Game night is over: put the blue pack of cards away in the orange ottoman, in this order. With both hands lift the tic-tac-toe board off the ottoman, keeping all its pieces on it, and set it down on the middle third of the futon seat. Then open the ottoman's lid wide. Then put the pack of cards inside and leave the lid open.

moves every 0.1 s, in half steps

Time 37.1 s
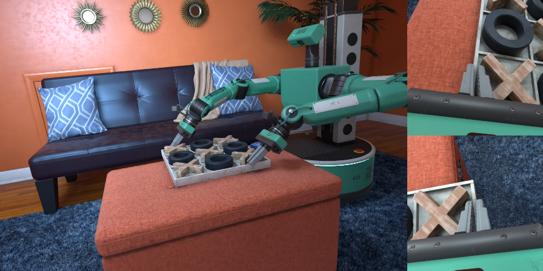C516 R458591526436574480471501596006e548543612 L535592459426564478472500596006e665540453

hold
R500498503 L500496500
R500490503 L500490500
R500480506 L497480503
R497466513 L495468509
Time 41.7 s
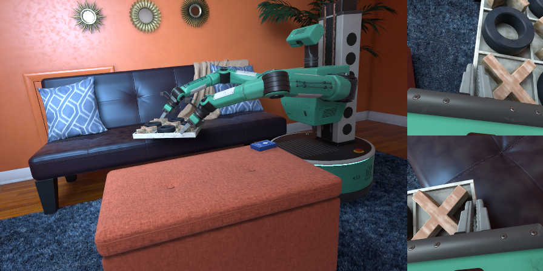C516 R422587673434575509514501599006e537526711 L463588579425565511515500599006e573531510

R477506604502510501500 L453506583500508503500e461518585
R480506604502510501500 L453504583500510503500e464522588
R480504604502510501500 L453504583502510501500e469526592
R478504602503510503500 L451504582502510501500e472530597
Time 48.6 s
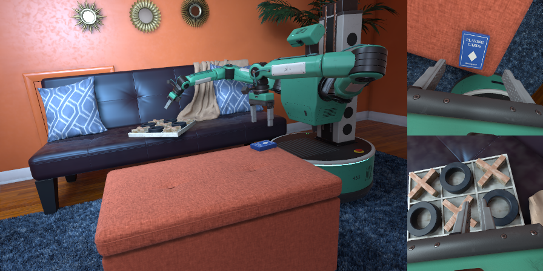C516 R432570694436575519528500596016e548522729 L559572520500600500456500590099e632518462

R530500481496500502497 L501528498
R552500463493496499500 L503550497
R572500446488494498497 L503566497
R586500436488494498500 L503578497500498500500
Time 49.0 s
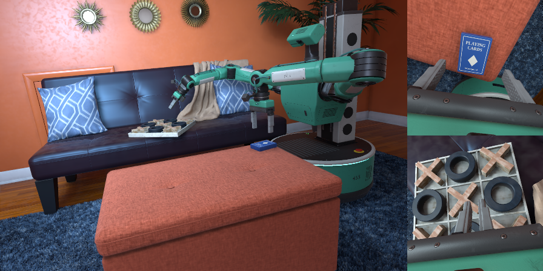C516 R440570688436575515527504596012e551522734 L559579520500600500456500590099e631521461

R591500433488494498500e526492528 L503578497e494520498
R594502433487494497500e525492524 L503568500e493514499
R594500433486494498497e522494521 L500550500e496508499
R595500431486494498500e518496518 L500532500e496508499
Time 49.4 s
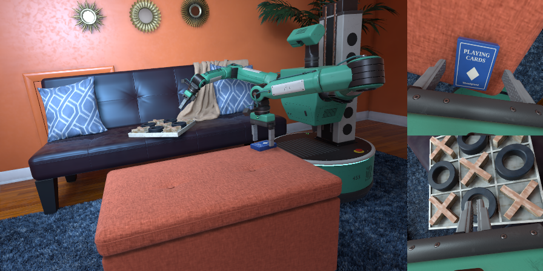C516 R461570673436577504522513597008e557522739 L559594520500600500455500589099e630526461

R595502431486494498500e514496515 L501520498500500500460e496506502
R594502430487492497500e511496509 L502510501500500500460
R592502432487492497500e508496506 L500504500500500500460
R595500431487494497500e503494500 L500500500500500500460
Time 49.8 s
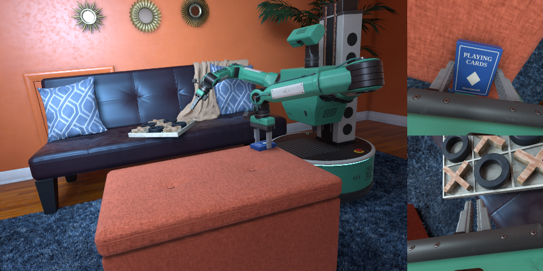C516 R480570658437577494518522596008e559522742 L559597520500600500455500589065e629527461

R595502431486494498492e503490500 L500500500500500500490
R594502430486494498500 L502502501500500500490
R592502429486492498500 L501498498499500502490
R586502424487492497500 L501488498
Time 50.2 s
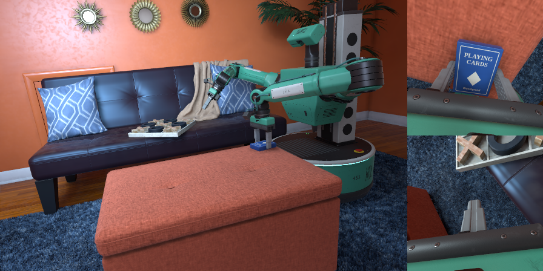C516 R499569644438577483514532594000e559521741 L559597519500600500455501589065e629527461

R580504418487494497500e474474462 L501474496
R569504409488494498500e464466443 L503456487
R560504402488494498500e456470434 L506440474
R556506398488494498500e453472423 L509430452
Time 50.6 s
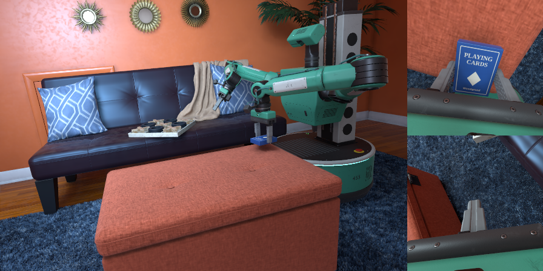C516 R513570626440576475510539591000e552516731 L560588517500600499455501589065e633525460

R551506404488494498500e458474422 L511432441
R533504436e475480447 L509458458
R512502476496498499500 L503484484500500500500
R501502498
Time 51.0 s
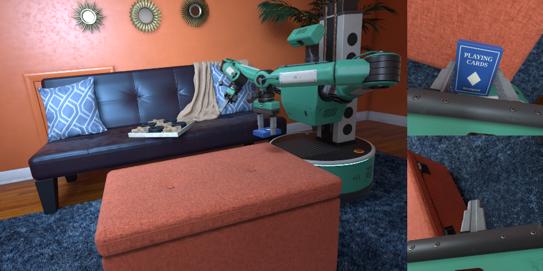C516 R520570612441575470509543590000e545513719 L561579508500600500455500589065e640524459

hold
R502502501
hold
L502502501
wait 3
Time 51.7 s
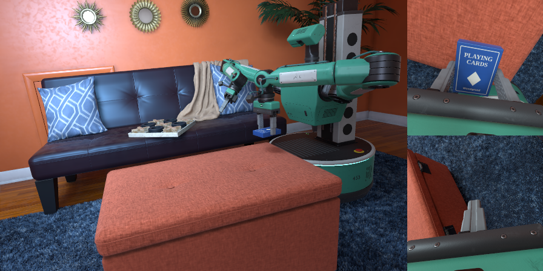C516 R520571612442575469508544589000e545514720 L561579508500600500455500589065e640524458

R521504460494498500500 L506478465
R542506417490496499500e468482423 L511458425
R554506394488494498500e464480398 L515458400500498500500
R554504396487494500500e469484397 L516472395500496500500
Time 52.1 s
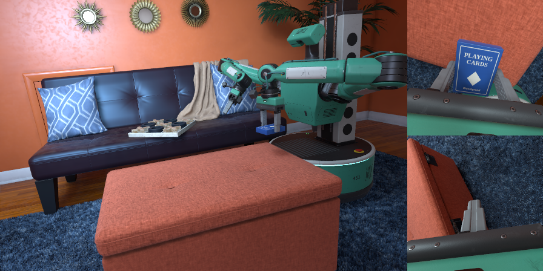C516 R527571599443573464507549587000e540512707 L563573496500600500455500589065e647525457

R556506398487494500500e472492397 L514482394498494499500
R554504396487494500500e478494397 L514488391498494499500
R554504396488494498500e482496398 L513490390
R554504399487492500500e489498399 L514488388499496502500
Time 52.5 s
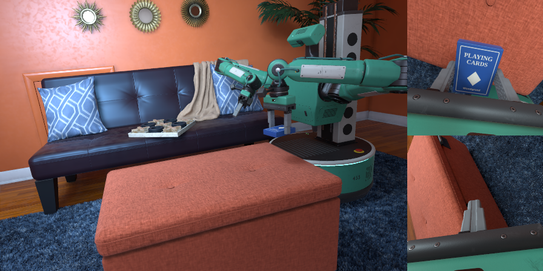C516 R537572577445570456504555583000e535511684 L566570473500600500452500587065e656529455

R554504399486494498500e493502400 L514488391499494502500
R553506398486494498500e499506399 L514488391497494500500
R553504398487494500500e503508400 L513490390498496499500
R554504399487494500500e508510401 L513488390498496499500
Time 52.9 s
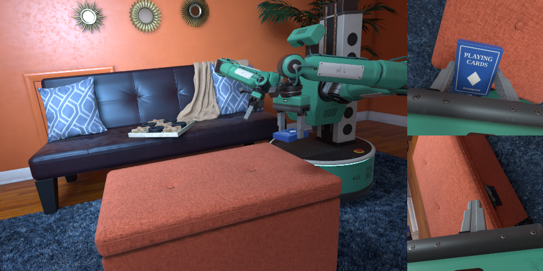C516 R547573558447567448501562579000e534513662 L568568453500600500449500586065e660531454

R554504399488494498500e511516404 L513488390497494500500
R554504399487492500500e517516406 L513488390499494502500
R556510403486492498500 L513490390499494502500
R559516409483492499500e508568420 L513490390
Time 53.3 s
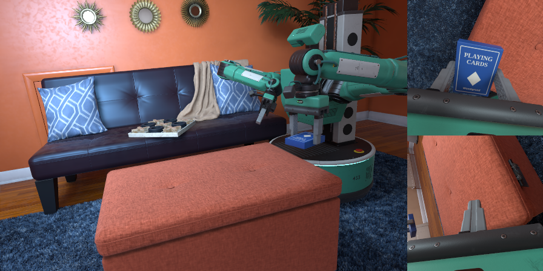C516 R559574534450562439498569572000e537518642 L572565426500600501445499583065e658530454

R564528415479490497500e499626428 L511488391497496500500
R568538421474488496500e501660438 L511488391497494500500
R569546425471486497500 L510488396497494500500
R571550426470486498500e529676454 L509492403
